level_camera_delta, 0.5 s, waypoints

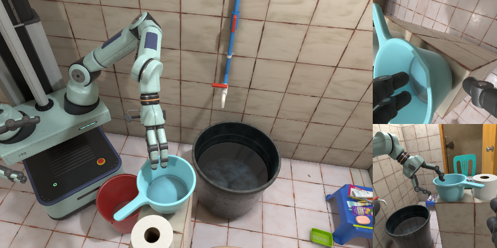R -454 653 498, 98 19 8, 4 21 -98, 152, tips 0 -92 177, 15 90 178, -15 90 178. L -90 754 535, 8 79 -61, -31 60 74, 76, tips 0 52 177, 15 -46 179, -15 -46 178. Camera 1644, 1 74 67, 100 -1 0

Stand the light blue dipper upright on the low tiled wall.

R500500500 L485427530500500500499t500500500i500500500m500500500
